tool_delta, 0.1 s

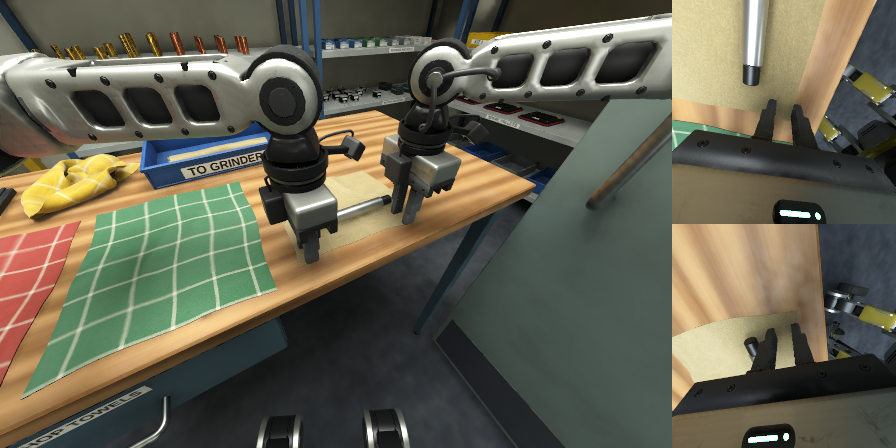R 120 257 308, 0 100 0, 45 0 -89, 21. L -43 257 224, 0 100 0, 45 0 -89, 22. Base. Head -3 43. Camera 1121, 0 68 73, 100 0 0

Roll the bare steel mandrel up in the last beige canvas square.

R500500504500500500500 L500500504500500500500 B500500500 E501500
